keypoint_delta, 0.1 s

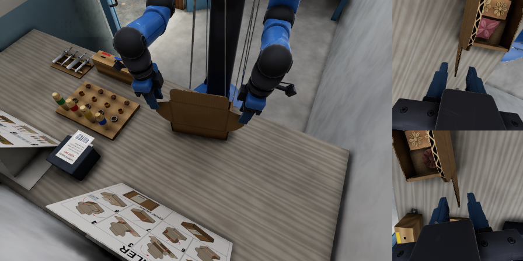R -138 582 461, 13 99 -3, -20 0 -98, 34. L 146 582 403, -14 99 2, 20 1 98, 34. Base. Camera 770, -1 86 51, 100 1 0

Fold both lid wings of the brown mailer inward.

R500517499498501494502501509 L501517499498500494501501510 B500500500
